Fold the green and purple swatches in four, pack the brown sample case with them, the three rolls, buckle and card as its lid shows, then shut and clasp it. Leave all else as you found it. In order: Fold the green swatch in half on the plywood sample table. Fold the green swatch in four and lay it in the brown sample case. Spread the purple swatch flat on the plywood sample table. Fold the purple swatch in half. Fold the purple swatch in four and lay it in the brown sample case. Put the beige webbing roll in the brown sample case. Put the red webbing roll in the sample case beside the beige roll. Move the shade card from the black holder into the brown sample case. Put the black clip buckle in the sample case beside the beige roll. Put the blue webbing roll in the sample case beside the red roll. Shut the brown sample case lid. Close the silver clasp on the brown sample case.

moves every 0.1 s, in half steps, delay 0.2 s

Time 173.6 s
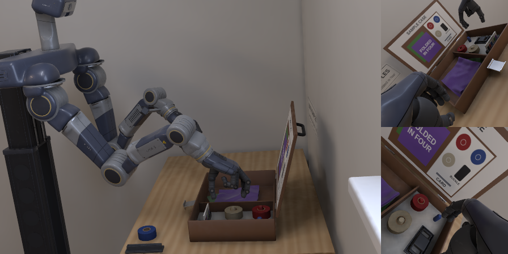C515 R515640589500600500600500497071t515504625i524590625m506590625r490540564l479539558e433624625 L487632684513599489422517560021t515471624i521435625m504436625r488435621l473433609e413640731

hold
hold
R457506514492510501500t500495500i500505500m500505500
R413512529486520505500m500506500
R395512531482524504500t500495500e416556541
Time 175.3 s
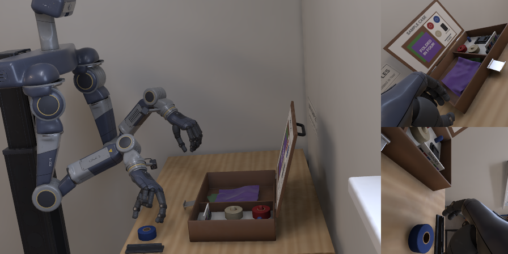C515 R452657598474587458579494439082t515498625i524595625m506595625r490540566l478539560e373641627 L487632684513599489422517560021t515471624i521435625m504436625r488435621l473433609e413640731

hold
hold
hold
R496520502t500507500i500491500m500492500
R498540504t500511500i500487500m500488500
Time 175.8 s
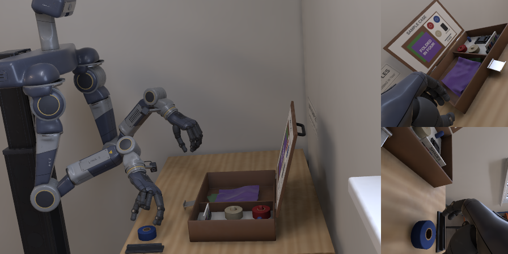C515 R452658598474587458579494439082t515498625i524595625m506595625r490540566l478539560e371641626 L487632684513599489422517560021t515471624i521435625m504436625r488435621l473433609e413640731

R498546504498500500500i500488500m500488500
R498540502t500509500i500488500m500488500
R498524502500500500500t500509500i500495500m500490500
Rt500509500i500501500m500495500
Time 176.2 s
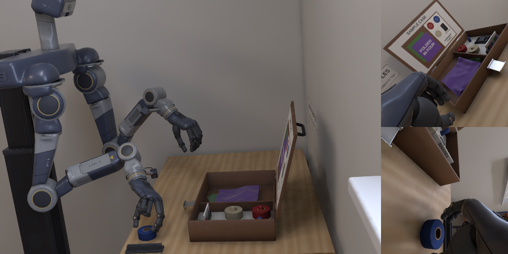C515 R451665599473586457579494439062t515507625i524583625m506585625r490540566l478539560e369641625 L487632684513599489422517560021t515471624i521435625m504436625r488435621l473433609e413640731

Rt500500499i500498500m500499500
Rt501506500i499494500m500496499r500501498l501501498
Rt501512499i499491499m500492498r500500497
Rt501516498i499492499m500492498l501500497
R498500500t502519498i499490499m500490498r500500497l501500497
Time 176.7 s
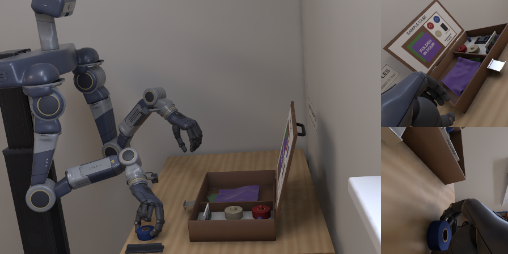C515 R451668599473586457579494439052t515511624i524578626m506578625r490540565l479539559e368640625 L487632684513599489422517560021t515471624i521435625m504436625r488435621l473433609e413640731

Rr500500497
Rr500500497l500500498
R498496500r500500497l500500498
R498476500
R500456500t501518497i499490498r500501497l500501498
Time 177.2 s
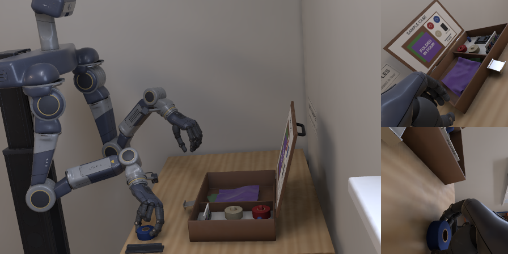C515 R451668599473586457579494439049t515512625i524577626m506577625r490540561l479540555e368640625 L487632684513599489422517560021t515471624i521435625m504436625r488435621l473433609e413640731

R500466500
hold
Rr500501499l500501498
hold
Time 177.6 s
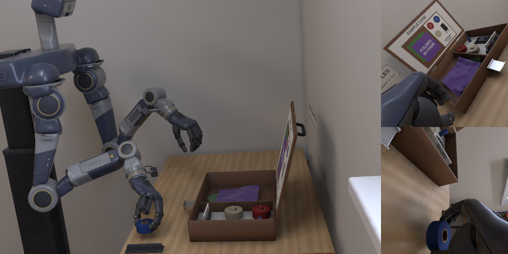C515 R452662599473586457579494439049t515512624i524576626m506576625r490541558l478540553e370641625 L487632684513599489422517560021t515471624i521435625m504436625r488435621l473433609e413640731

R504494500500496500500
R532468499500480500500i499491499r500501499
R562442497500462500500
R577430497500452500500
R581430495500450500500
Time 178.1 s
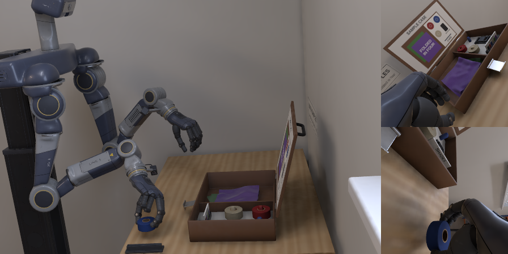C515 R455659598476586456583494444049t515512624i524576625m506576625r490542557l478541551e372641626 L487632684513599489422517560021t515471624i521435625m504436625r488435621l473433609e413640731

R581438493500450498500
R583448491498450498500
R589468488498452498500
R596486486500452498500
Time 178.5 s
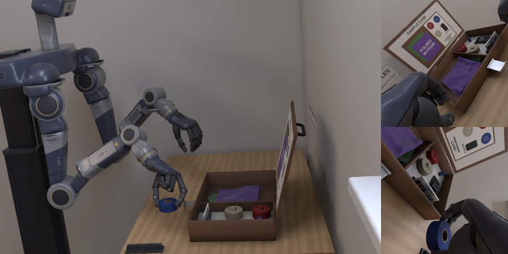C515 R473645597493587450597495477049t515512624i524576626m506576625r490542556l478541551e386642631 L487632684513599489422517560021t515471624i521435625m504436625r488435621l473433609e413640731

R598496486500450500500
R600500486500450500500
R600508484500450498500
R598518480500450498500e576468480
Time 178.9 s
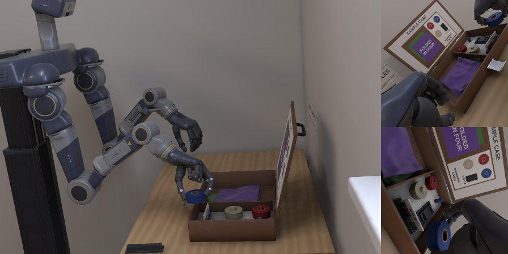C515 R495640594511586451599495513049t515512624i524576626m506576625r490542556l478541551e403640632 L487632684513599489422517560021t515471624i521435625m504436625r488435621l473433609e413641731

R598530478500450498500
R598538480500450498500
R592540480500454500500
R584536481500458500500
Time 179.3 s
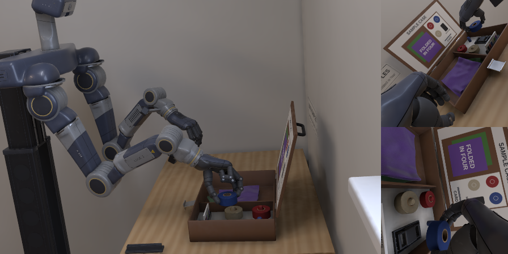C515 R518644590529586458587494548049t515512624i524576626m506576625r490542556l478541551e420633628 L487632684513599489422517560021t515471624i521435625m504436625r488435621l473433609e413640731

R559528487502470498500
R526514496502486498500
R502504504500496500500
hold
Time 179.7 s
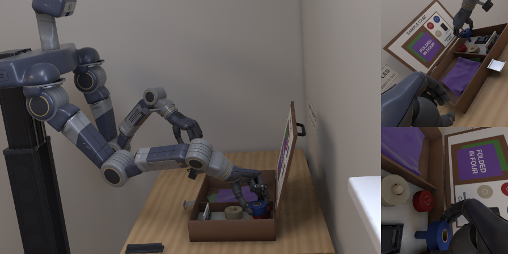C515 R536651586540586469569494572049t515512624i524576626m506576625r490542556l478541551e434622618 L487632684513599490422517560021t515471624i521435625m504436625r488435621l473433609e413640731

hold
hold
hold
R498502502
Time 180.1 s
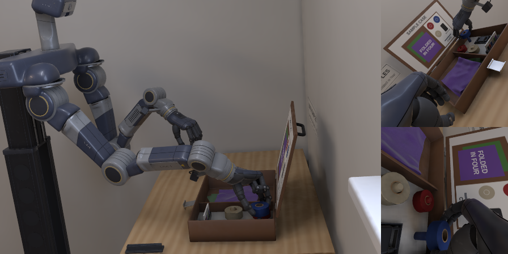C515 R537651587540586469568494573049t515512624i524576626m506576625r490542556l478541551e435621617 L487632684513599489422517560021t515471624i521435625m504436625r488435621l473433609e413640731

hold
hold
Rt500519498r499501500
hold
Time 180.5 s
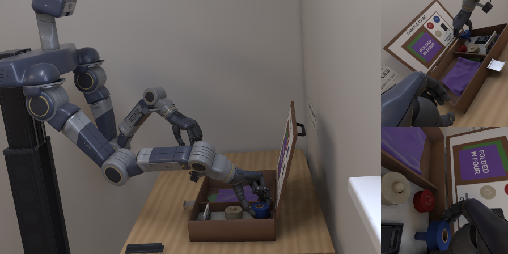C515 R537652587540586470568494573049t515512624i524576626m506576625r490542556l478541551e435621617 L487632684513599490422517560021t515471624i521435625m504436625r488435621l473433609e413640731

R498500502
R498506500
R498514498
R496522498
R496524500
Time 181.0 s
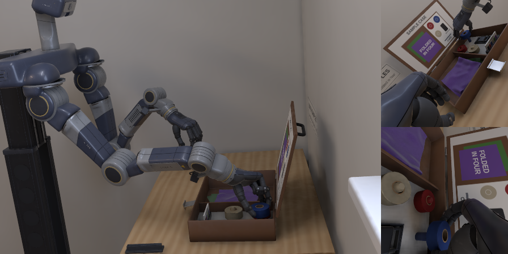C515 R537653587540586470568494573049t515512624i524576626m506576625r489543556l478541551e435621617 L487632684513599490422517560021t515471624i521435625m504436625r488435621l473433609e413640731

R498526502
R500526502
R500528500
R498526500
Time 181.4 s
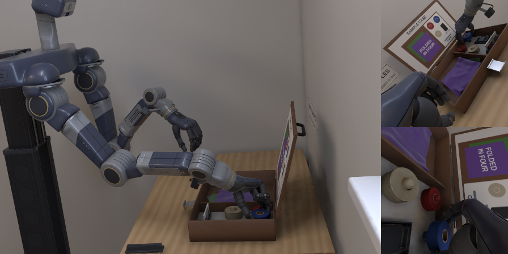C515 R537658586540586470568494573049t515512624i524576626m506576625r489543556l478541551e434622617 L487632684513599490422517560021t515471624i521435625m504436625r488435621l473433609e413640731

R498516502
hold
hold
Rt501509499i500496499m500496499
